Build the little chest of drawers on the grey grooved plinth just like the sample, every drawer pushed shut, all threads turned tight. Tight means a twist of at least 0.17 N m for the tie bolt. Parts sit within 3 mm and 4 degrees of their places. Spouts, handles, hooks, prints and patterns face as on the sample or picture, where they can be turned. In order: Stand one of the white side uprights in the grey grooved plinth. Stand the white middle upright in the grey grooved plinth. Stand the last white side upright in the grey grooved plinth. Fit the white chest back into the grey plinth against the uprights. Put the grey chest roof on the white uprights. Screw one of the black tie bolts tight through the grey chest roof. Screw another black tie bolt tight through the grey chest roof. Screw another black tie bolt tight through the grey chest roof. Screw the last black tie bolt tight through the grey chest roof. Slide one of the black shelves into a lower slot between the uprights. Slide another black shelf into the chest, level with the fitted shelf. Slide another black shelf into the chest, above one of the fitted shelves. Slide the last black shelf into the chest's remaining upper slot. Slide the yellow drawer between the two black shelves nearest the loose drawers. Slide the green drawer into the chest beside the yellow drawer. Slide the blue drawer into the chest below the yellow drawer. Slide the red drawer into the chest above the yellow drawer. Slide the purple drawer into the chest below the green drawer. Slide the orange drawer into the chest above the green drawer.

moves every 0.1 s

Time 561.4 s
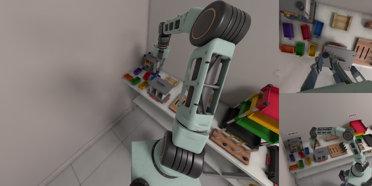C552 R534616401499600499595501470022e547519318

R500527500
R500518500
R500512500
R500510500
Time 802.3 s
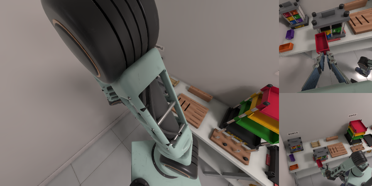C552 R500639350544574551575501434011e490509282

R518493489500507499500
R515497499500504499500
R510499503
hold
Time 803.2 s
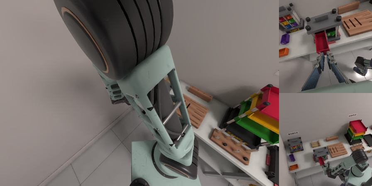C552 R506638350547574548572500431011e493508282

R506500508501499498500
R508500510
R508500509501499499500
R509500509
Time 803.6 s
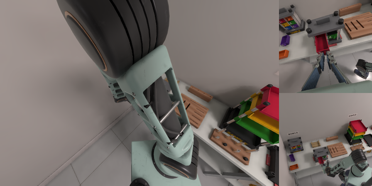C552 R509638354547573549573499432011e493508283

R510500510
R516500516
R521500522
R524500526
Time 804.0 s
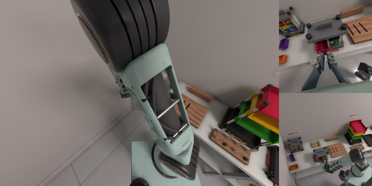C552 R516638361547573549573499431011e494509287

R524499525
R520499520
R514500514
R510500510
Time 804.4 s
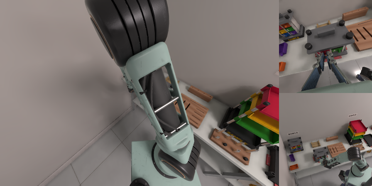C552 R524638369547573549573499431011e495510292

R507499508
R504499504
hold
hold
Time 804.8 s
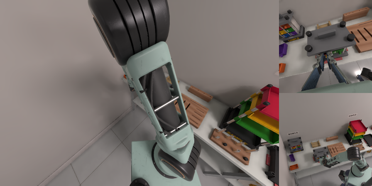C552 R525638370547573549573500432011e495510293

R502500502500500499513
hold
hold
hold
hold
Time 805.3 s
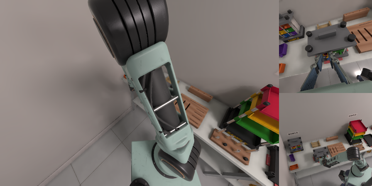C552 R525638371547573549573499432024e495511293

hold
R497498494
R491496489
R485496487
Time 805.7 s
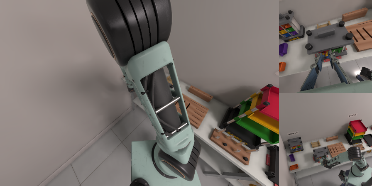C552 R523637368547573549573499432024e495510291

R482497490
R479501503498499502500
R474505518496498503500
R473509531494498503500
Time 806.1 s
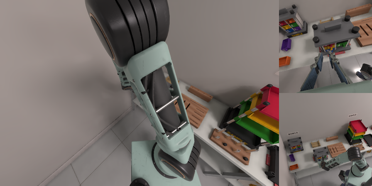C552 R513638371545576547574498433024e495510292

R472510538494497503500
R474510543495497503500
R477510544496497503500
R480510547497497503500
